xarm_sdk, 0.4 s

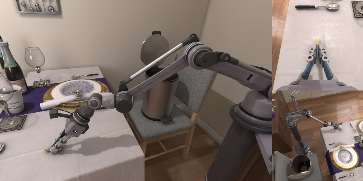R 676 381 21, 49 45 -75, 68 -73 0, 5. Camera 271 641 504, 31 -81 -49, -92 -38 6
arm.set_servo_cartesian([676.2, 380.6, 20.9, 179.7, -41.7, 43.1])
arm.set_gripper_position(41)

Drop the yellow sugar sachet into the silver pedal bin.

arm.set_servo_cartesian([675.8, 379.5, 36.2, 179.8, -41.6, 43.1])
arm.set_gripper_position(0)
